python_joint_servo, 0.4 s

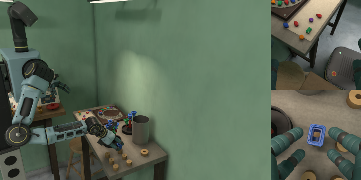R joints -40 24 25 122 42 -49 77, 372 -403 65, 64 3 -77, 5 -100 0, 34, tips 19 -25 131, 19 25 131, -19 25 131, -19 -25 131. L joints -34 26 34 122 -88 89 -164, 312 283 156, 27 -76 -59, -93 -37 5, 112, tips 19 66 131, 19 -66 131, -19 -66 131, -19 66 131. Torso joints 830. Base. Camera -127 -1200 741, 57 74 -36, 80 -61 2
right.servo_j([-0.704, 0.420, 0.441, 2.121, 0.737, -0.863, 1.342])
right.gripper.move(0.034)
right.move_thumb(0.019, -0.025, 0.131)
right.move_index(0.019, 0.025, 0.131)
right.move_middle(-0.019, 0.025, 0.131)
right.move_ring(-0.019, -0.025, 0.131)
left.servo_j([-0.592, 0.462, 0.593, 2.121, -1.542, 1.552, -2.856])
left.gripper.move(0.112)
left.move_thumb(0.019, 0.066, 0.131)
left.move_index(0.019, -0.066, 0.131)
left.move_middle(-0.019, -0.066, 0.131)
left.move_ring(-0.019, 0.066, 0.131)
torso.move(0.830)
base.move(0.000, 0.000, 0.000)

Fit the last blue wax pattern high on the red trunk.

right.servo_j([-0.697, 0.425, 0.426, 2.082, 0.749, -0.836, 1.315])
